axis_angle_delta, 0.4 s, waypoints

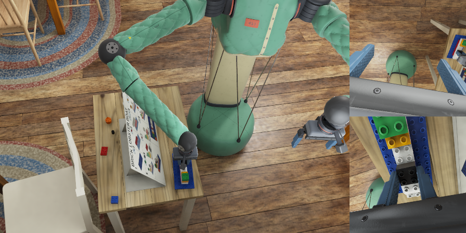R 711 -338 67, 0 0 -100, 10 -99 0, 30. L 837 76 523, 0 0 -100, 0 -100 0, 110. Base. Camera 1369 -427 1467, -55 2 -84, -3 100 5

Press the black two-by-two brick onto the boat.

right position: 0.0 0.0 0.1; rotation: 0.62 0.61 -0.49 0.2; gripper: 4.3
left position: 0.0 0.0 0.1; rotation: -0.58 -0.81 0.07 0.1
base: 0.0 0.0 0.0
